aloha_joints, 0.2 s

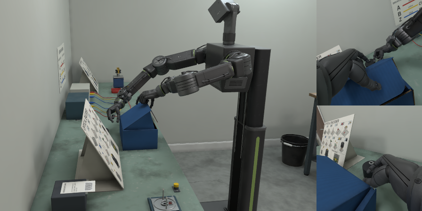R joints 78 24 -125 50 25 30 118, 648 -87 89, -13 71 -69, 95 29 12, 7, tips 12 26 105, 13 54 105, 6 37 62, -8 34 55, -18 33 49. L joints 78 23 -103 117 13 -74 115, 494 -52 186, 29 -34 -90, -95 0 -30, 47, tips 13 3 104, 13 -77 105, 6 -37 62, -8 -34 54, -18 -34 49. Torso joints 779. Base. Camera 735 1652 655, -18 -95 -26, -98 18 2
[1.367, 0.408, -1.796, 2.044, 0.225, -1.299, 2.003, 0.58, 0.013, 0.003, 0.104, 0.013, -0.077, 0.105, 0.006, -0.037, 0.062, -0.008, -0.034, 0.054, -0.018, -0.034, 0.049, 1.359, 0.419, -2.183, 0.866, 0.445, 0.531, 2.059, 0.09, 0.012, 0.026, 0.105, 0.013, 0.054, 0.105, 0.006, 0.037, 0.062, -0.008, 0.034, 0.055, -0.018, 0.033, 0.049, 0.779, 0.000, 0.000, 0.000]

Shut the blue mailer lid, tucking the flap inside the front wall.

[1.288, 0.394, -1.848, 2.009, 0.048, -1.302, 2.053, 0.39, 0.012, -0.004, 0.104, 0.013, -0.077, 0.106, 0.006, -0.037, 0.062, -0.008, -0.034, 0.056, -0.018, -0.034, 0.049, 1.359, 0.423, -2.179, 0.877, 0.446, 0.521, 2.053, 0.13, 0.014, 0.022, 0.105, 0.013, 0.055, 0.105, 0.006, 0.036, 0.062, -0.008, 0.034, 0.054, -0.018, 0.033, 0.049, 0.779, 0.000, 0.000, 0.000]
